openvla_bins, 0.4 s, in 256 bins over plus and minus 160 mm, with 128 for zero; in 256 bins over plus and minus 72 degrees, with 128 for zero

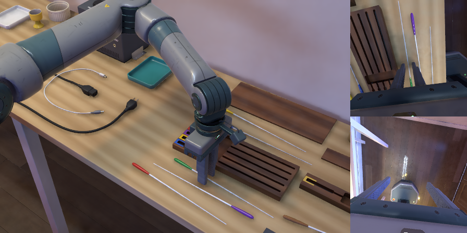R -84 365 518, 1 74 67, -60 54 -59, 128. L 80 149 1090, 1 75 67, -62 53 -58, 24. Camera 859, -1 -74 -67

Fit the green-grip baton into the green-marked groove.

128 128 128 128 128 128 255 128 128 128 128 128 128 0
